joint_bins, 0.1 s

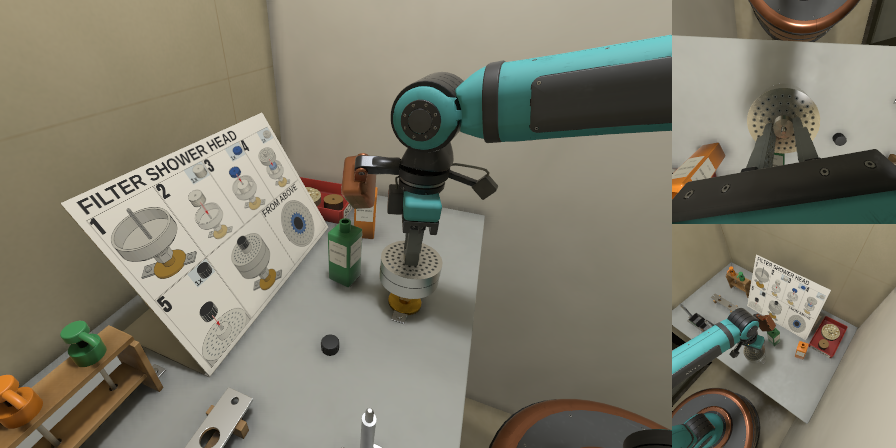R joints 2 -12 116 0 76 -23, 528 -18 120, 0 0 -100, -36 93 0, 25. Camera 430 411 458, 41 -73 -56, -88 -48 -1

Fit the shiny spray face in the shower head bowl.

128 128 128 128 128 128 0
